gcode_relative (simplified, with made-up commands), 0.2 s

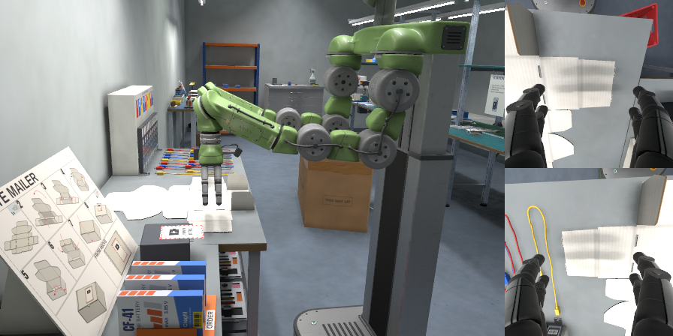R 548 -300 93, -1 -7 -100, 5 100 -7, 126, tips 18 -74 147, 18 74 147, -18 74 147, -18 -74 147. L 569 114 92, -1 8 -100, 5 100 8, 126, tips 18 74 147, 18 -74 147, -18 -74 147, -18 74 147. Base. Camera 641 1258 478, -16 -95 -26, -99 16 3

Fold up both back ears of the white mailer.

T1 G91 G1 X35.6 Y-22.3 Z-6.6
T2 G91 G1 X36.8 Y18.9 Z-6.7
